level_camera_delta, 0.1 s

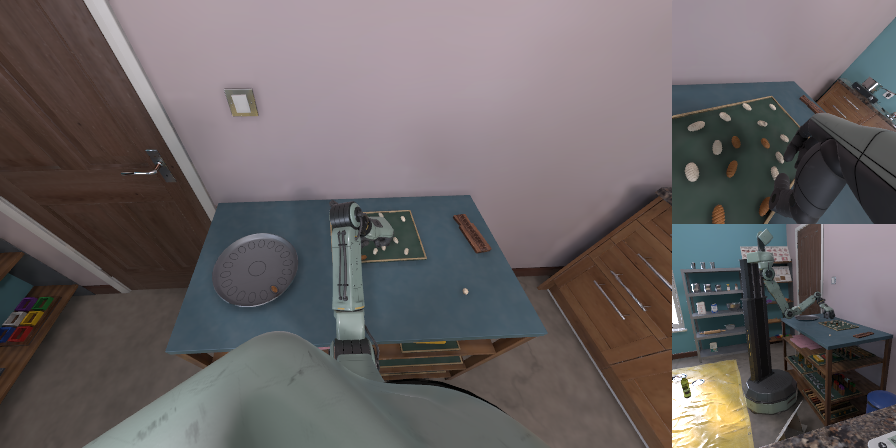R 124 716 518, -2 100 4, 91 0 42, 10, tips 22 35 129, 24 78 130, 7 52 90, -14 48 80. Base. Camera 1602, 0 76 65, 100 0 0

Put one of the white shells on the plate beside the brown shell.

R545500522498505499499t500501500i500500500m500500500r500500500 B500500500
